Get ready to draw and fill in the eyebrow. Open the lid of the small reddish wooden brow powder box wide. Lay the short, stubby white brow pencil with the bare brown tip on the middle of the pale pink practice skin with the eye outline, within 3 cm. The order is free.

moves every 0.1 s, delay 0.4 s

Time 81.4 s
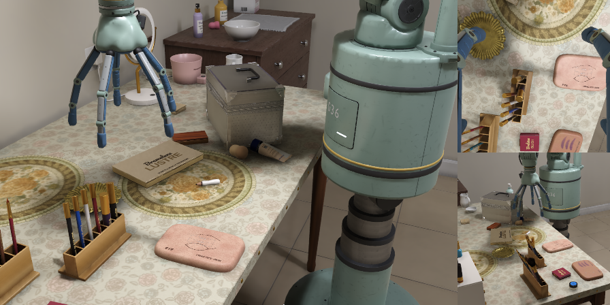C527 R454589471500600500535500406182t500400692i595469692m559581692r441581692l405469692e499497495

hold
Ri504499499l496499499
Ri515495493l485495493
Ri527491486l473491486
Ri530490483l470490483
Ri526491482l474491482
Ri518494486l482494486
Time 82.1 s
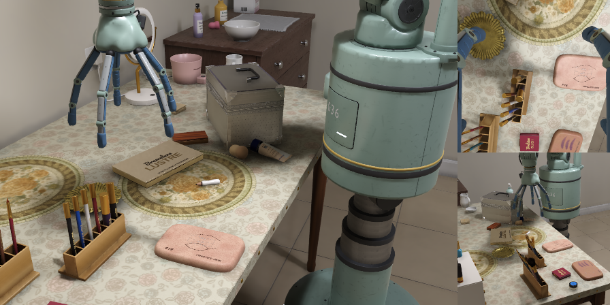C527 R454589471500600500535500406182t500400692i596469691m559581692r441581692l404469691e499497495

Ri510497492l490497492
hold
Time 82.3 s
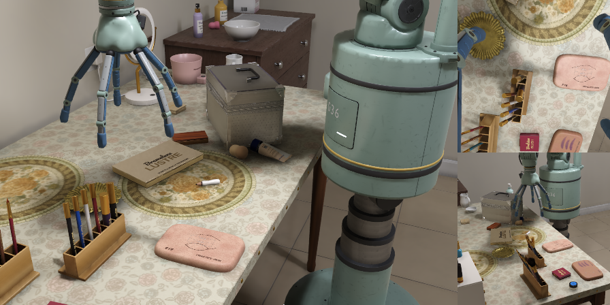C527 R454589471500600500535500406182t500400691i615463682m559581692r441581692l385463682e499498495

hold
R500501502500503500500t500506500m497495500r503495500
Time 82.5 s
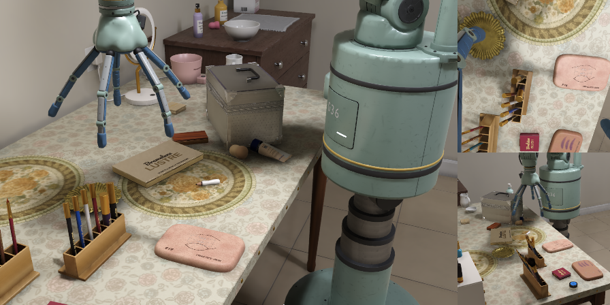C527 R454589471500600500535500406182t500400691i631457671m559581692r441581692l369457671e499498495

R501503506500508500500t500512500m493491500r507491500
R501505512500516500500t500512500m493491500r507491500
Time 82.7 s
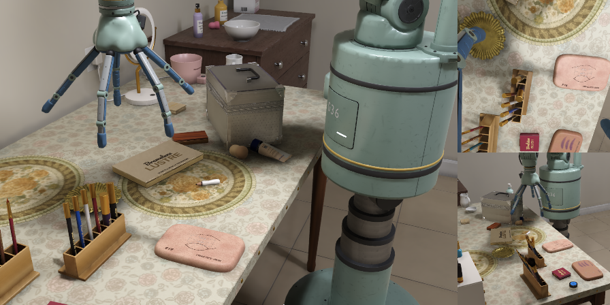C527 R454589471500600500535500406182t500400692i639455665m559581692r441581692l361455665e499498495

R502507518500523500500t500509500m494491500r506491500
R502509523500530501500t500506500m494491500r506491500
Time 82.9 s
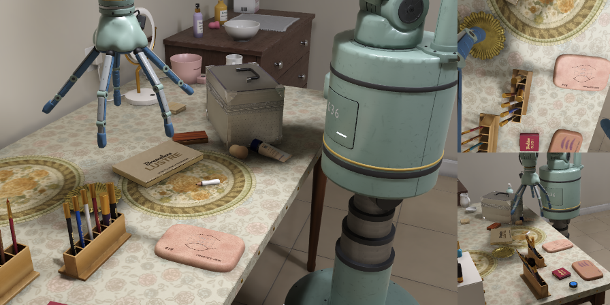C527 R454589471500600500535500406182t500400692i637455667m559581692r441581692l363455667e499498495

R503510528500536501500t500505500m494491500r506491500
R502512532500542501500t500505500m494491500r506491500
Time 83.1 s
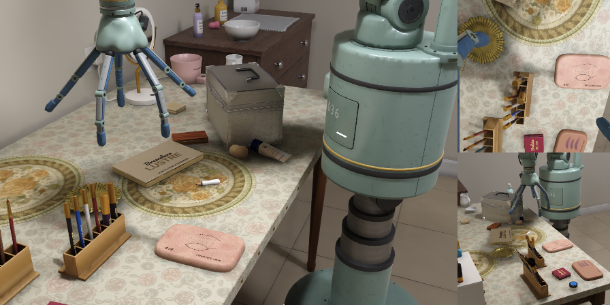C527 R455590473500600500528500404169t500409692i637455667m553574692r447574692l363455667e499497495

R504515536500547500500t500507500m494491500r506491500
R504515537499549500500t500508500m493491500r507491500
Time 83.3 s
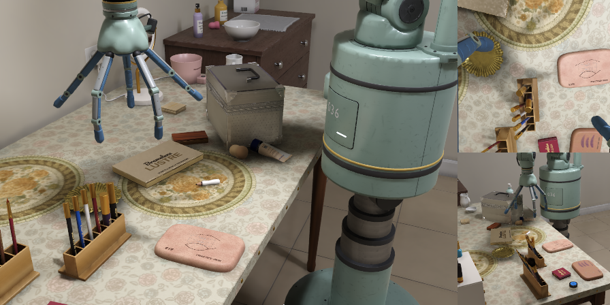C527 R455592477500600500509500400158t500414692i637455667m550569692r450569692l363455667e499496497

R503514538499550501500t500508500m494492500r506492500
R504515538500550500500t500508500m497497500r503497500
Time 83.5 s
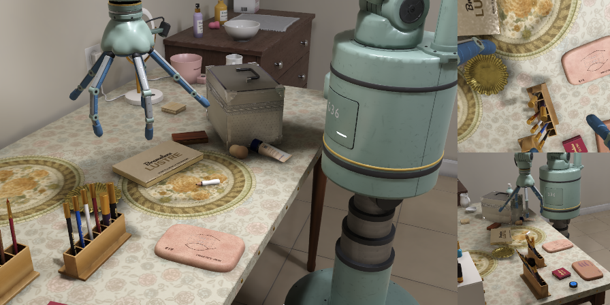C527 R456594484499600500480500402146t500418692i637455667m546563692r454563692l363455667e500493500

R503515537500550500500t500508500m498497500r502497500
R505516538499550500500t500509500
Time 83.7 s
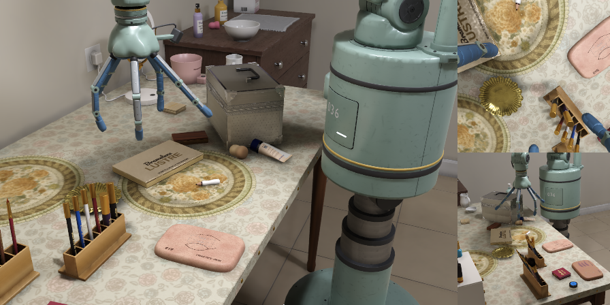C527 R457598491499600500447499415134t500422692i637455667m542557692r458557692l363455667e500493504

R503515537499550501500t500505500i500500499m494492500r506492500l500500499
R504515537499550500500t500499500i501500498m500499500r500499500l499500498
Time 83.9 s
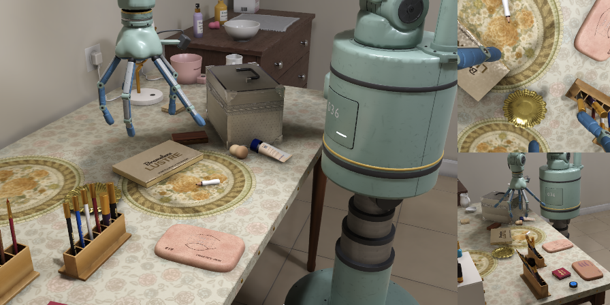C527 R457601499498600499420498440122t500428692i637455667m538552692r462552692l363455667e500492510

R503514537499550500500t500500499m499499500r501499500
R503514538499549500500t500501500m503504500r497504500
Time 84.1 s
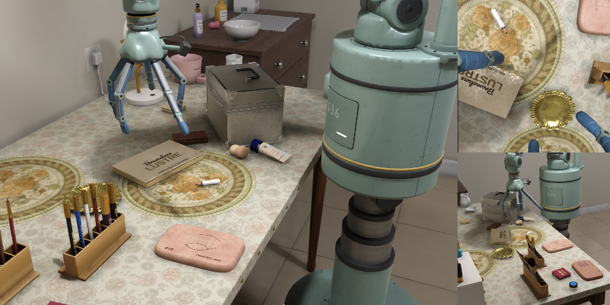C527 R458603505499600499407499465119t500432692i637455667m538552692r462552692l363455667e500492515

R504515537499549500500i505498495l495498495
R504516537499550501500
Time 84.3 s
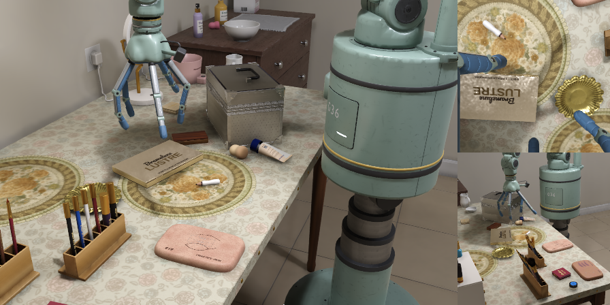C527 R459607513498600499400498501111t500437692i636456667m536549692r464549692l364456667e499493521

R504515537499550501500i505498495l495498495
R504514538498550500500
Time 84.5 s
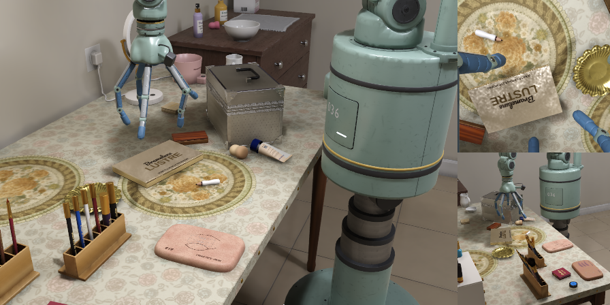C527 R460610523498600499411498546110t500436691i632457671m535549692r465549692l368457671e499494526

R503515537498550500500
R503516537498550500500
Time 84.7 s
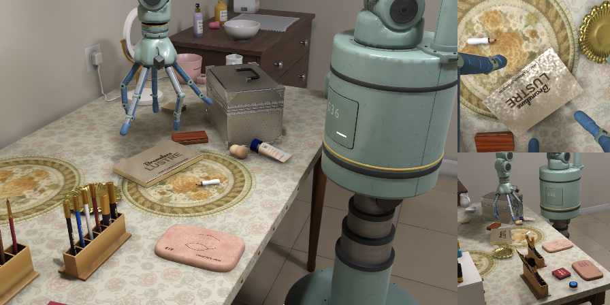C527 R461614531497600499433499574113t500437692i632457671m537550692r463550692l368457671e498496532

R504516537498550500500
R505516538498550500500
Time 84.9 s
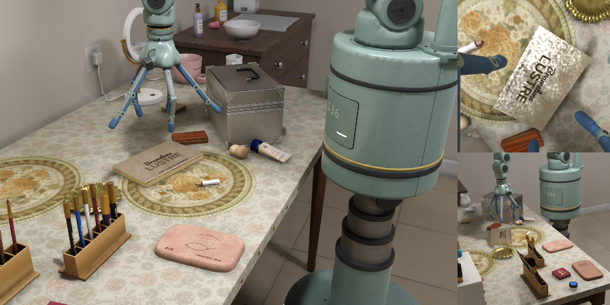C527 R462617539496600499465500594113t500437692i632457671m537551692r463551692l368457671e498497537

R505515537498549500500
R504514535499546500500
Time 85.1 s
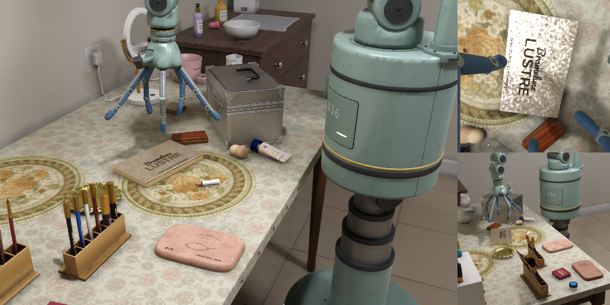C527 R462620547496600499501502600113t500437692i632457671m537551692r463551692l368457671e498500543

R502512532499542500500
R501510526499535501500
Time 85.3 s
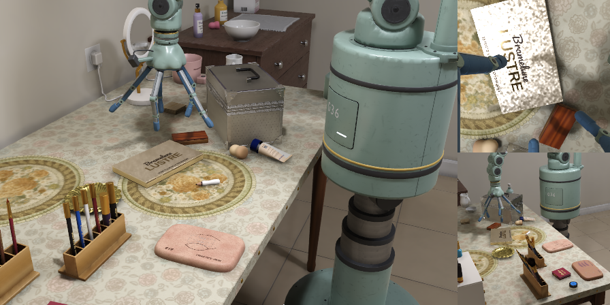C527 R463623553496600498529503596113t500437692i632457671m537551692r463551692l368457671e498502550

R502508521499529501500
R502506515499521500500
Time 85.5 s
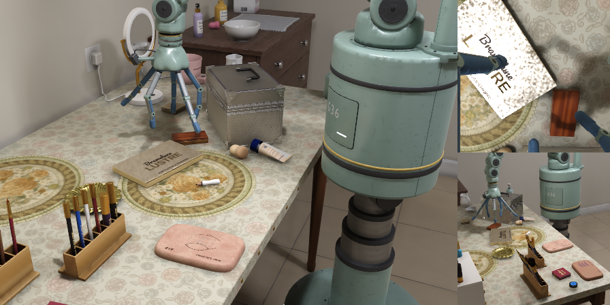C527 R464626561496600498561504579113t500437692i632457671m537551692r463551692l368457671e498505556

R501505510499514500500
R500503506500507500500
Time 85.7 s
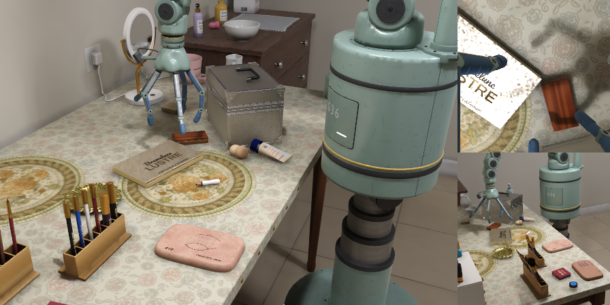C527 R465629570495600498587505550113t500437692i632457671m537551692r463551692l368457671e498508561

hold
hold
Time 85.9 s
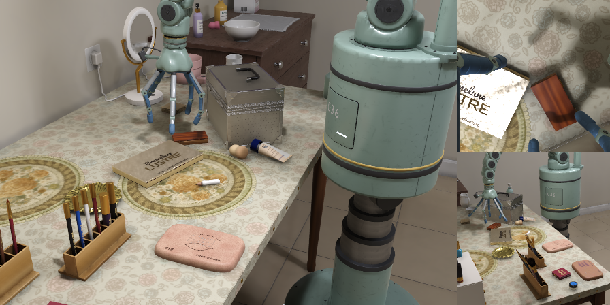C527 R466631574494600498595506532113t500437692i632457671m537551692r463551692l368457671e498509565

hold
R501504500
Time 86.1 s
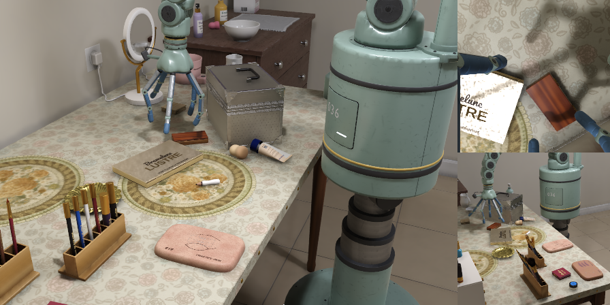C527 R466632576494600498597506524113t500437692i632457671m537551692r463551692l368457671e498510567

R502508501500498500500
R504513501500497500500
R505517502500496500500
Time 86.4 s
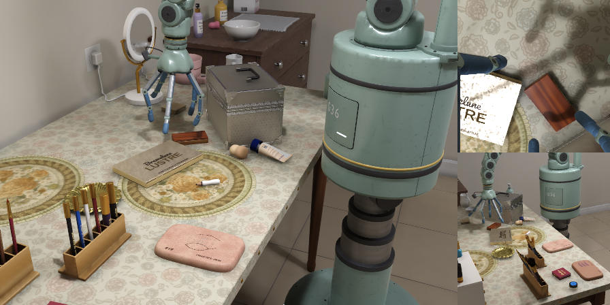C527 R466632576495600498597506523113t500437692i632457671m537551692r463551692l368457671e498510567

R505521502500496500500
R504522502500496500500
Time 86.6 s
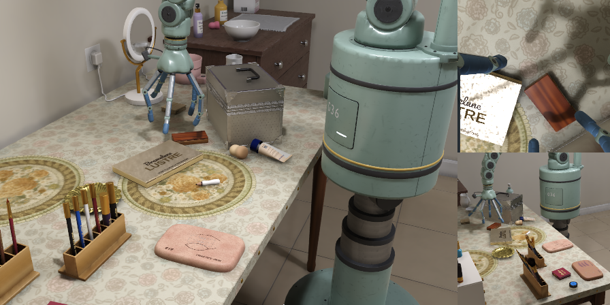C527 R466633576494600499597506523113t500437692i632457671m537551692r463551692l368457671e498511567

R504520501
R503517501
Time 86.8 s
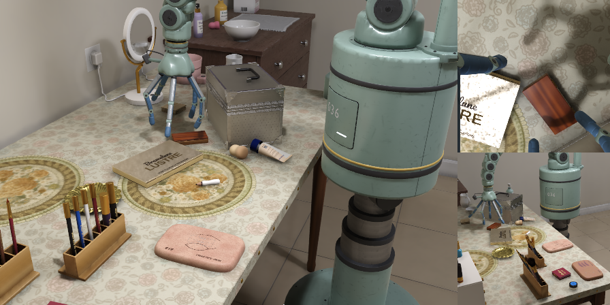C527 R467635576495600498597506525113t500437692i632457671m537551692r463551692l368457671e498513568

R501511501
R500506500
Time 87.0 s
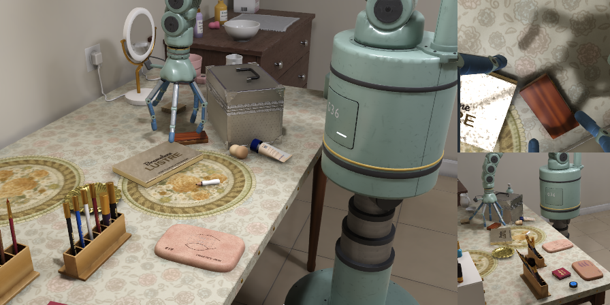C527 R468640577495600498596505528113t500437692i632457671m537551692r463551692l368457671e498516569

R500503500
hold
